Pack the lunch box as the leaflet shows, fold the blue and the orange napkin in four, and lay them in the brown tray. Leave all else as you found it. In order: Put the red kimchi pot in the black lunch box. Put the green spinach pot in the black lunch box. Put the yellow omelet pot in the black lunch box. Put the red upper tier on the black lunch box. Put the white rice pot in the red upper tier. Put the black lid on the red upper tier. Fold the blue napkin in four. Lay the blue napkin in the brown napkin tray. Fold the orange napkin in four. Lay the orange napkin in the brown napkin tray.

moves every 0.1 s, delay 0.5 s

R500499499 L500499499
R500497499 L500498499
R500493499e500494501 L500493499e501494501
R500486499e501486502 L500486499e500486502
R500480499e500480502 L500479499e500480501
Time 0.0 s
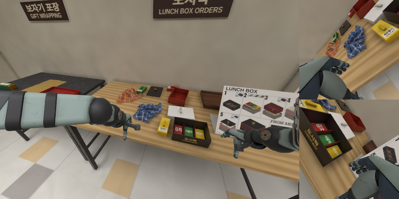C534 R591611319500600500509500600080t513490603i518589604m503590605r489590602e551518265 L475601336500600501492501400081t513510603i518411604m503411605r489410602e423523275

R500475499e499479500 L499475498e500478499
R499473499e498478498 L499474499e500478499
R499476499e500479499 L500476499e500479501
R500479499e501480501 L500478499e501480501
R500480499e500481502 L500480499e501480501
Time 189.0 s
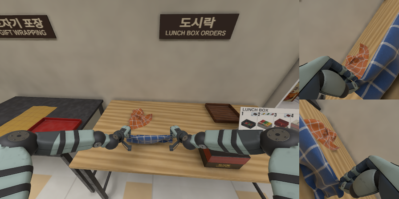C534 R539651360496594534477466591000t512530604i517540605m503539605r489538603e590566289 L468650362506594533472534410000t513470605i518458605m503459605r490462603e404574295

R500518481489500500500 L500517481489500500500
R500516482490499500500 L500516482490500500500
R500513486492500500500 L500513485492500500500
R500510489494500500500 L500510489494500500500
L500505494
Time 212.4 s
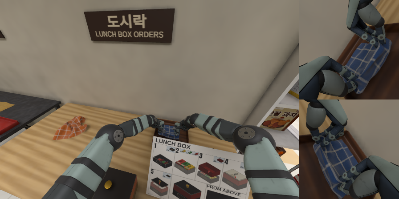C534 R548659369484596479494520598000t513528605i521538604m503541605r490538602e576571296 L522657376508599491446496416003t511466604i519457606m504442604r489455602e467579306

hold
hold
R499502495499500500500 L497502495
R499505491498500501500 L496505491
R498506490498500501500 L496506489
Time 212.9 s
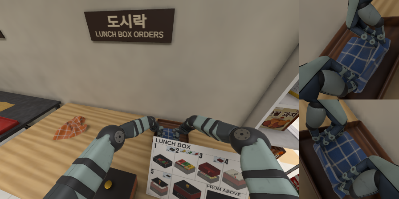C534 R546662362481592467493533594000t513528605i521538604m503541605r490538602e575573296 L520661369504597477447483417003t511466604i519457606m504442604r489455602e468579305

R498505491 L496506490501501500500
R499503493499500500500 L497503493
hold
hold
hold
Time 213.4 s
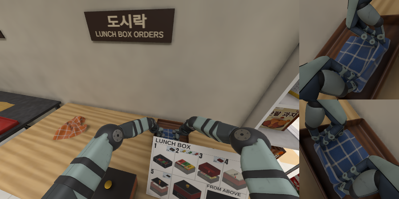C534 R545664360480591464493535593000t513528605i521538604m503541605r490538602e575574296 L520663366504597478447483417003t511466604i519457606m504442604r489455602e466578306

Rt501514495i496495498m501499499r500502500 Lt503491496i498510496r500499500
Rt500503498i497506501m500509501r499510501 Lt502501499i499498499m500498501r500493500
Rt500491500i498519502m500517501r499525502 Lt502513501i500486500m500497501r500486500
Rt500486500i499522501m500520500r500523500 Lt502517501i499483500m500496501r500488500
Rt500485501i499521500m500515500 Lt501516502i499483500r500491500
Rt500492500i499513499m500509500r501507498 Lt500508500i499491499r500494500
Ri499505499 Lt500503500
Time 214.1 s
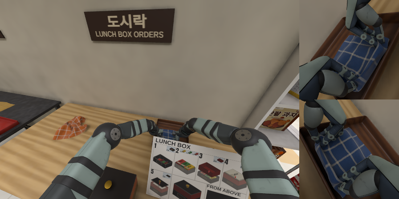C534 R545666358480591463493536593000t513528605i520539605m503542605r490539602e576574296 L519664365504598478446484417003t511466603i519457606m504442604r489454602e465577306

Li500499500
hold
hold
R500496499 L499497498
R501491498 L498491499
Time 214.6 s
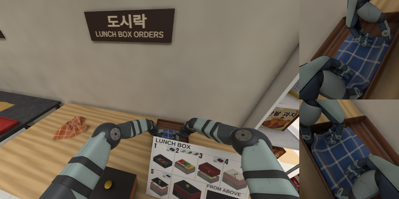C534 R545665358480591464493536593037t513515605i518564606m503564605r489564602e576574296 L519664365504598478446484417032t513483605i518439605m504438605r489439602e465577306

R502484498 L497484499
R502478498 L496477499
R502474498 L496474499e493487500
R503474497 L496472500
R498479499501500500500 L494474500500499500500
R490487503504499499500 L491478501501498500500
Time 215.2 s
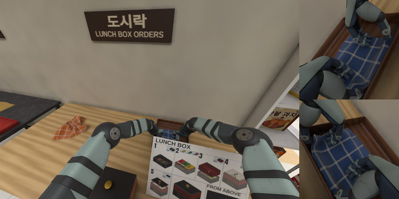C534 R546663358480591464493536593038t513514604i517564605m503565606r490565602e577571295 L519662365504598478446484417032t512483604i518438605m504438605r489438602e464574306

R478493508510498495500e488499504 L480485503502497501500
R465495514516498492500 L465491507503496501500
R459494517520498490500 L456496506504494501500
R460491517520497490500 L453498501505493501500
R470491512516498492500 L459499489505493502500
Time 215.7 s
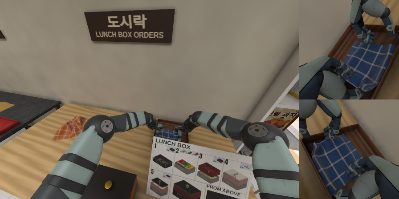C534 R546652358480592465493534594038t513514604i517564605m503565606r490565602e578564294 L517649366504598479447484417032t512483604i518438605m504438605r489438602e459565306

R484494506510499496500 L470498472505493502500
R494497502505499498500 L480498458505493502500
L486499450504493503500
L487499446504493503500e486483489
L487499446504493502500
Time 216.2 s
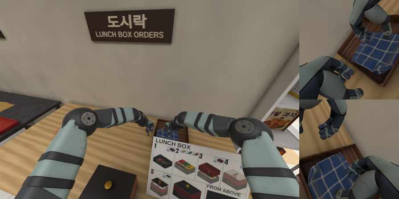C534 R529649368497600494491506599038t513514604i517564605m503565606r490565602e566562296 L497646368504599486456490411032t512483604i518438605m504438605r489438602e445557304

L489499453504494502500
L492499464503495502500
R501500499 L495500477501497501500
L498500489
hold
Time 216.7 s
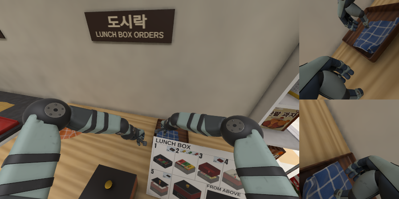C534 R526648370500600500490500600038t513514604i517564605m503565606r490565602e564562297 L486645345502600496469497405032t512483604i518438605m504438605r489438602e434545298

hold
hold
hold
hold
R501498498 L502500498
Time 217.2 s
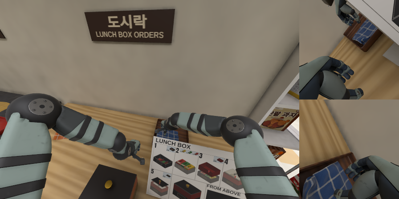C534 R526648370500600500490500600038t513514604i517564605m503565606r490565602e564562297 L483645332500600500475500403032t512483604i518438605m504438605r489438602e435542297

hold
hold
hold
B500501500
B500505499
B500511498
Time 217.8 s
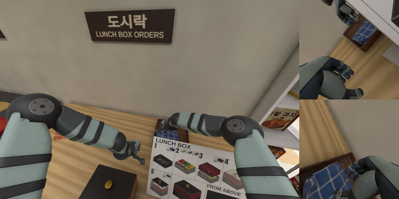C534 R527647370500600500490500600038t513514604i517564605m503565606r490565602e564561297 L483645332500600499475499403032t512483604i518438605m504438605r489438602e436542297

B500517498
B500522497
B500528497
B500533496
B500538495
B500542494
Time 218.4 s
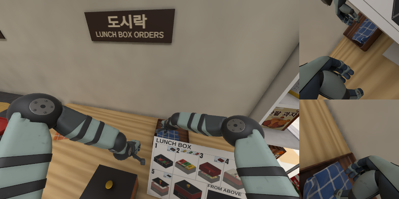C534 R526647370500600500490500600038t513514604i517564605m503565606r490565602e562561297 L483645332500600499475499403032t512483604i518438605m504438605r489438602e433542297

B500547494
B501551493
B501555493
B500559493
B500562492
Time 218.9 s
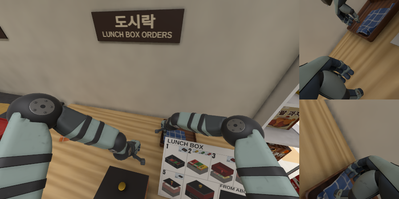C534 R526647370500600500490500600038t513514604i517564605m503565606r490565602e561561297 L483645332500600499475499403032t512483604i518438605m504438605r489438602e433542297

B501564491
B501567491
B500568491
B500569491
B501570491
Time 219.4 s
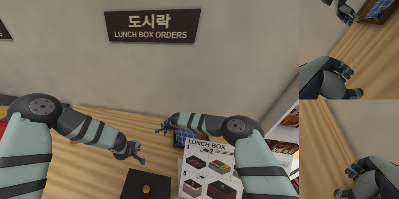C534 R526647370500600500490500600038t513514604i517564605m503565606r490565602e560561297 L483645332500600499475499403032t512483604i518438605m504438605r489438602e432542297

B501571491
B501571491
B500570491
B500568491
B501567491
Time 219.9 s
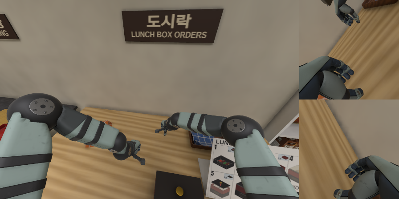C534 R526647370500600500490500600038t513514604i517564605m503565606r490565602e560561297 L483645332500600499475499403032t512483604i518438605m504438605r489438602e432542297

B501566491
B500564492
B500560492
B501557492
B501553493
